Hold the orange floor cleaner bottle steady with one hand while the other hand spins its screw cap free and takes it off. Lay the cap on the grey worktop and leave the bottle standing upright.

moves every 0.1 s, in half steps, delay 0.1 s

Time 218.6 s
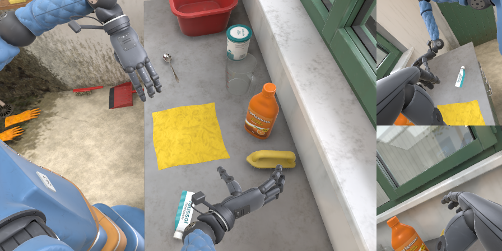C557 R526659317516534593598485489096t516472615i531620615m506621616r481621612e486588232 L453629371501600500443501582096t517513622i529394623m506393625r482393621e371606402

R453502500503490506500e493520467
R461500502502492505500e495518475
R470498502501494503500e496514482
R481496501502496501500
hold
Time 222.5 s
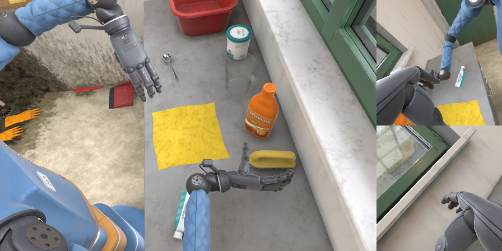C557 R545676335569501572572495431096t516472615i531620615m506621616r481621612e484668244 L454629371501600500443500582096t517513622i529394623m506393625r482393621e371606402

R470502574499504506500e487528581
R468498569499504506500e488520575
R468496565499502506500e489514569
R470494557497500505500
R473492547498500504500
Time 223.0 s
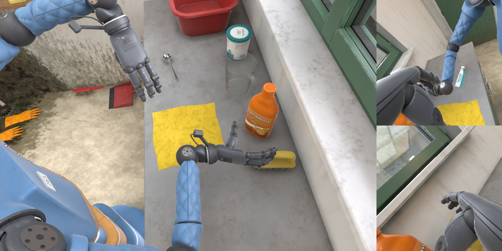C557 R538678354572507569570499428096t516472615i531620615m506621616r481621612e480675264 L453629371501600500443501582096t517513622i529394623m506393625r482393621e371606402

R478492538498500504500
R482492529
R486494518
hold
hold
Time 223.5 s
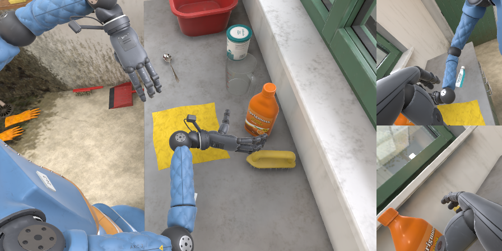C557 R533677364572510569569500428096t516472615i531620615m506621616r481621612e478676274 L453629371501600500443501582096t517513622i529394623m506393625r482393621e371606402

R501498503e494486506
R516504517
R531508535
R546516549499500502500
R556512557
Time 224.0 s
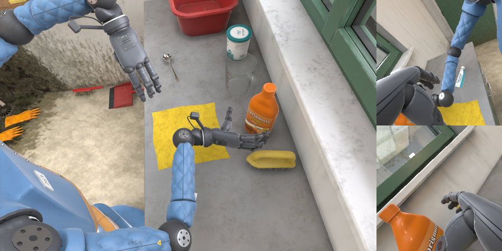C557 R537679368571510569570500428096t516472615i531620615m506621616r481621612e476674278 L453629371501600500443501582096t517513622i529394623m506393625r482393621e370605402

R553508553
R545502547
R533500536e493468560
R522498523e495472545
R512496511
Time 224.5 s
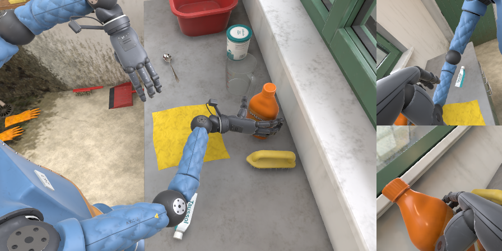C557 R550682382572510569570500428096t516472615i531620615m506621616r481621612e474668296 L453629371501600500443501582096t517513622i529394623m506393625r482393621e370605402

hold
hold
hold
Rt501500500
hold
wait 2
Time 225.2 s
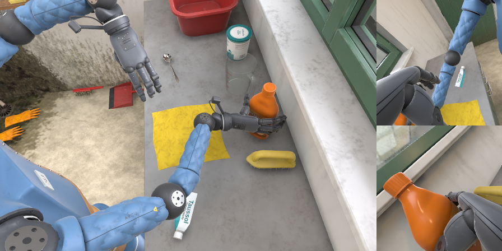C557 R552682384572510569570500428096t517472615i531620615m506621616r481621612e473666299 L453629371501600500443501582096t517513622i529394623m506393625r482393621e370605402

hold
Ri499494504m500494504r500496504 L496496498500506500500
Ri499489507m500489507r501490507 L496494498500512500500
R499496497i499488508m500488508r501488508
Ri500498502m500488505r501487506 L496496498500504500500
Ri500503497m500488502r501488503
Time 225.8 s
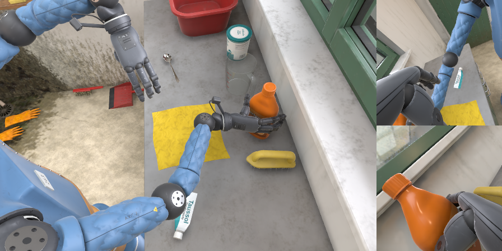C557 R552682383572510569569500428096t517472615i530613620m506612622r481613618e474666299 L453629371501600500447501585096t517513622i529394623m506393625r482393621e372605401

Rm500488501r501488501
Rm500488500r501488500
Rm500487500r500501500
Rt499507503i500498501m500499500 L496496498
Rt499524509i499488505m500496501 L494494499
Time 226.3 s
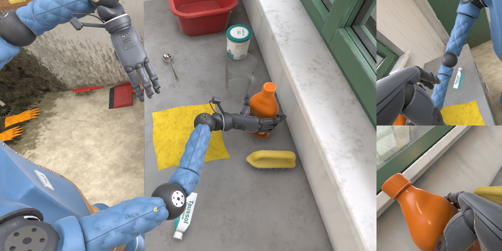C557 R552682383571510569570500428096t518472615i530616617m506596624r483599621e473666299 L453629371501600500448501585096t517513622i529394623m506393625r482393621e372605401

Rt499540511i499479507m500489500r500499500
Rt500540508i499478505m500484499r500495501
Rt501536504i499478505m500476497r501490502
Rt501537501i499478505m500475497r501489502
Ri499480505
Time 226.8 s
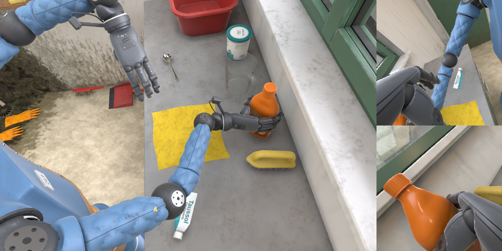C557 R552682383572510569570500428093t517491622i529604621m506597625r483601621e473666299 L453628371501600500448501585096t517513622i529394623m506393625r482393621e372604401

Ri499481505r500492501 Lr501508501
Lr503537497
Ri499478504r500492501 Lr505562472
Ri499476505r500492501 Lr504555453
Lr501528452
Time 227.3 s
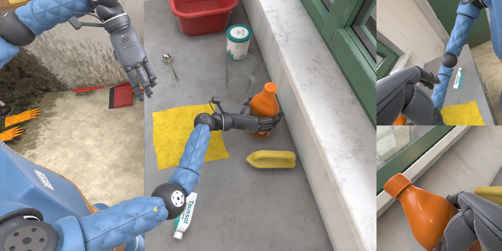C557 R552682383572510569569500428091t518494623i529606621m506596625r483599622e473666299 L453628371501600500448501585096t517513622i529394623m506393625r485433616e372604401

Rt499532500i499479504r500491501
Ri499478505r500491501 Lr500500490
Ri499478505m500477498r500491501 Lr500499496
R497488496t499531501i499478505r500491501e494482506 L496498498500506500500t500495501i499505501m500506500e506496494
R495476493t499530500i499477505r500491501 L496498498500518500500t500489502i499511501m500511500e516496486
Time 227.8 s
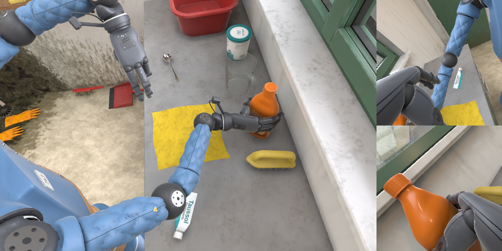C557 R552682383572510569569500428090t518495623i529606622m506596625r483599621e473666299 L453628371501600500448501585096t517513622i529394623m506393625r487460568e372605401

R485458485i499477505r500491501 L497498496501528498500t500486502i499511501m500512500
R470448475i499477505r500490501 L496500495500532500500t500488501i499512500m500512500
R457440466500492500500i499478504r500490501 L495496497500524500500t500493500i499512500m500512500
R445442459500480500500i499478504r500490501 L492496498500512500500i499511500m500512500
R431450459501472498500t501529500i499478504m500475497r500489501e529508407 L492496498t500497498i500504500m500505500
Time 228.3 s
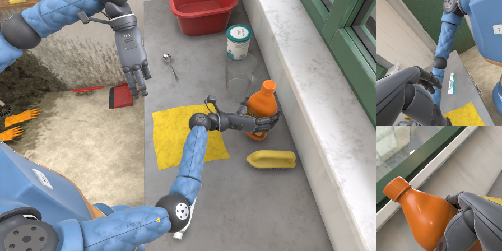C557 R547674379570511571571501430090t516495623i529605622m506597625r483599621e477667289 L454629371500600499468501595069t517496625i527412625m506410625r487459566e377604396

R415462473501468498500i500480504r500489502e521504418 Lt500492499i500503500m500504500
R402470489501466498500i500480504r500489502e512504434 L496498500t500492500i500505499m500505499
R396478500501464498500i500480504r500489502e506502449 Lt500499500i500501500m500501500
R398484505501464498500t502529500i500480504r500489502e504500459 Lt500499500i500501500m500501500
R399486508501464498500i500480504r500489501e502500467 Lt500499500i500498500m500499500
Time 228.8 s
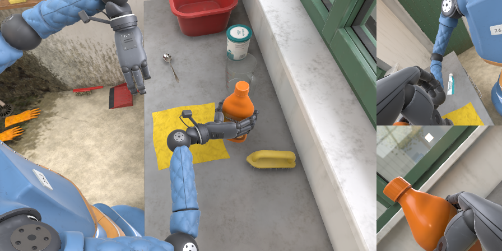C557 R524668373547510588588501453089t516495623i529604622m506597625r483599621e481669267 L453628371500600499469501595054t517490624i527420624m506419624r487459566e377604396

R396488508500464500500i500480504r500489501e502500471
R397488507500464500500i500480504r500489501e501500476 Lm500499500
R397490502501464498500i500480504r500489502e501498476
R397490502501464498500i500480504r500489502e501498480
R398490500498466499500i500480504r499489502e502498483
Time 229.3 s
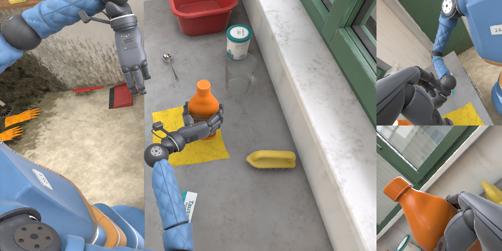C557 R496667375516510598599501484089t516495623i529604622m506596625r483599621e481670259 L453628371500600499469501595054t517489624i527418624m506418624r487459566e377604396

R398490500498466499500i500480504r499489502e500498487
R399492499501464498500i500480504r499490502e502496488
R403494496501466498500i500480504r499490501
R410494495500470500500i500480504r499490501
R420492496498478499500i500480504r499490502
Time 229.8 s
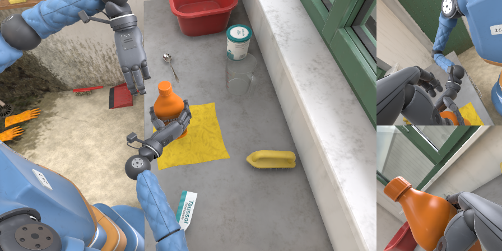C557 R468667375484509598599500516089t516495623i529604622m506596625r483599622e481670254 L453628371500600499469501595055t517489624i527418624m506418624r487459566e377604396

R434492497498486499500i500480504r499489502
R449494498i500481504r499489502
R465494497i500481504r499490502
Ri500481504r499490502
R494496499i500481504r499490502
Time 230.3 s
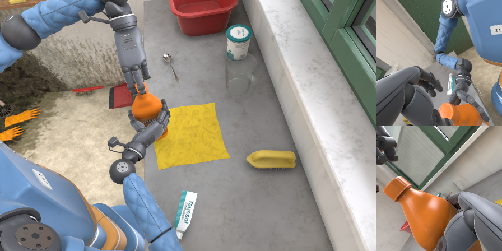C557 R452666374473509596596500527089t516495623i529604622m506596625r483599622e478673256 L453628371500600499469501595055t517489624i527418624m506418624r487459566e377604395

Ri500481504r499490501
R496494498498498499500i500481504r499490502
R496494498i500481504r499490502
Ri500481504m499475498r499490502
Ri501481504r499490502
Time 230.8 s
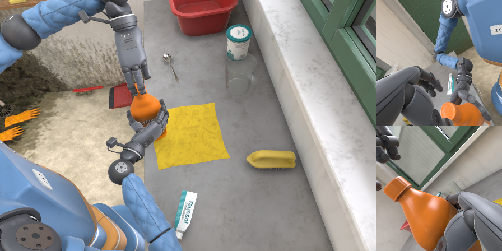C557 R452666374472510596596500528089t516495623i529604622m506597625r483600622e478673256 L453628371500600499469501595055t517489624i527418624m506418624r487459566e377604395

Ri501481504r499490502
R496496500i501481504r498490502
Ri501481504m499475497r498491501
R496494500i501481504m499475497r498491501
Ri501481504m499475497r498491501
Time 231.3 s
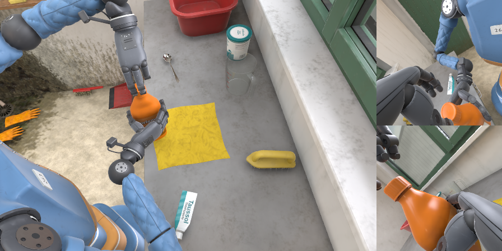C557 R452667374472510596596500528089t516495623i529604622m506596626r483599622e478673256 L453628371500600499469501595055t517489624i527418624m506418624r487459566e377604395

Ri501481504r499490502
Ri501481504r499490502e494488499
Ri501481504m499475497r499490502 L496510503
Ri501481504m499475497r498490501 L496524507503500499500
Ri501481504m499475497r498490501 L495536509
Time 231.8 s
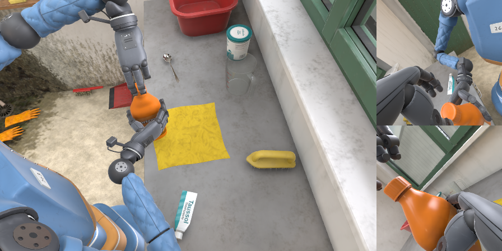C557 R452666374472510596596500528089t516495623i529604622m506596626r483599622e477671256 L453629371501600499469501595055t517489624i527418624m506418624r487459566e377604396

Ri501481504m499475497r498490501 L496534507
Rt502530500i501481504m499475497r498490502 L496530503
Ri501481504m499475497r499490502 L496522500
R496494498i501481504m499475497r498490502 L496510498
Ri501481504m499475497r498490501
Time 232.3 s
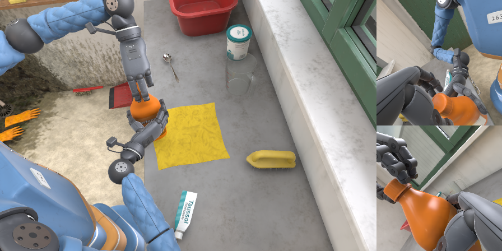C557 R452667374472510596596500528089t517495623i529604622m506596626r483599622e477672256 L453638373500600500469500595055t517489624i527418624m506418624r487459566e376609398

Ri501481504m499475497r498490501
Ri501481504m499475497r498490501
Ri501481504m499475497r498490502 L494498499
Ri501481504m499475497r498490502
Ri501481504m499475497r498490502 Lt500495500i500505500m500504500
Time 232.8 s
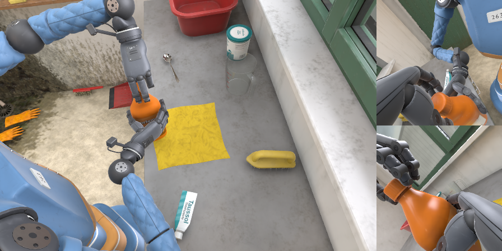C557 R452667374472510596596500528089t517495623i529604622m506596626r483599622e477672256 L453639373500600500469500595055t517489624i527418624m506418624r487459566e376609398

Ri501481504m499475497r498490501 Lt500490500i499510500m500510500
Ri501481504m499475497r498491501 Lt500488500i499512500m500512500
Ri501481504m499475497r498490501 Lt500489500i499511500m500512500
Ri501481504m499475497r498490502 Lt500490500i499511500m500512500
Ri501481504m499475497r498490502 Lt501490498i500505499m500504499r500500499
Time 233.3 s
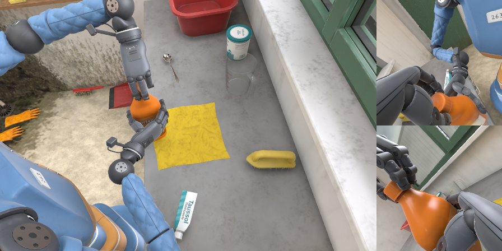C557 R452667374472510596596500528089t517495623i529604622m506596626r483599622e477672256 L453639373500600500469500595034t517479624i526428625m506429625r487459566e376610398

Ri501481504m499475497r498490502 Lt502474492i499511496m500509495r500500497
Ri501481504m499475497r498490502 Lt503468488i499513495m500511493
Ri501481504m499475497r498491501 Lt503470490i499515496r500500497
Rt501530500i501481504m499475497r498491501 Lt503469489i498520495m500517494r500500497
Ri501481504m499475497r498491501 L496496498
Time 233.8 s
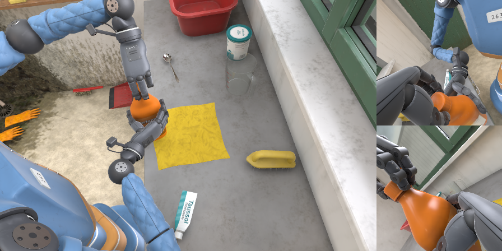C557 R452667374472510596596500528089t517495623i529604622m506596626r483599622e477672256 L453639373500600500469500595030t517476623i526428624m506430624r487459563e376610398

Ri501481504m499475497r498490502 Lr500500497
Ri502481504m499475497r498490502
Ri502481504m499475497r498490502 L496496498500494500500t503468489r500499497
Ri502481504m499475497r498491501 L496496500500480500500
Ri502481504m499475497r498491501 L496496500500470500500
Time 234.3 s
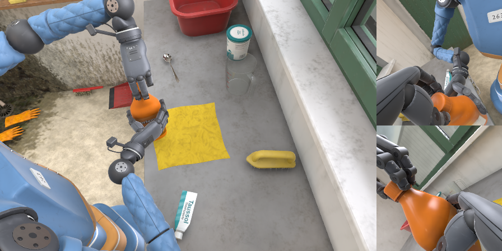C557 R452667374472510596596500528089t517495623i529604622m506596626r483599622e477672256 L453639372500600500468500595030t517477623i526429625m506431624r487459559e376610398

Ri502480504m499475497r498491501 L496496500500466500500t506464486i498520494m500518493r500499498e473494522
Ri502480504m499475497r498490501 L496496500501466498500t509460483i498522493m500521491
Ri502480504m499475497r498490501 L497496501501470498500t512456480i498524492m500523490r500499499
Ri502480504m499475497r498490501 L497496501501472498500i498523492
Ri502480504m499475497r498490501 L499496502501474498500t516455480
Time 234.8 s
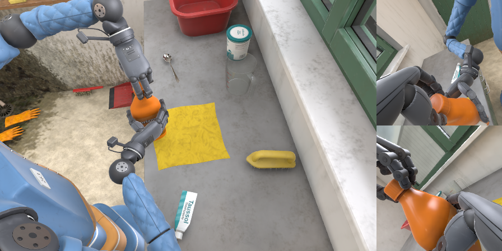C557 R452667374471510595596501529089t518496623i529605622m506596626r483599622e478671255 L453639372500600500441500581029t509477623i525432624m506430624r486457557e368609404

Ri502480504m499475497r498490501 L499496502500474500500
Ri502480504m499476497r499490501 L498496504500474500500
Rt499529500i502480504m499476497r499490501 L498496504501474498500t521455480i498520493
Ri502480504m499476497r499490501 L498496504503472499500
Ri502480504m499476497r499490502 L498496504502472501500t523454479
